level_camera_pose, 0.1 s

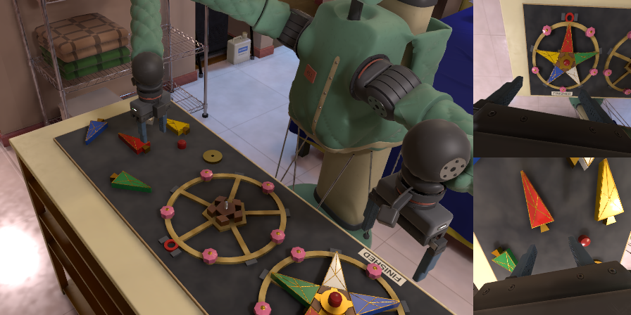R -199 756 1037, 0 100 0, 64 0 76, 62. L 298 565 480, 0 100 0, -50 0 87, 110. Camera 842, 4 63 78, 100 -6 0
R450689509500600500564500576062 L574641370500600500450500587110

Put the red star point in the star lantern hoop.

R441692514500600500559500581062 L574641370500600500451500587110
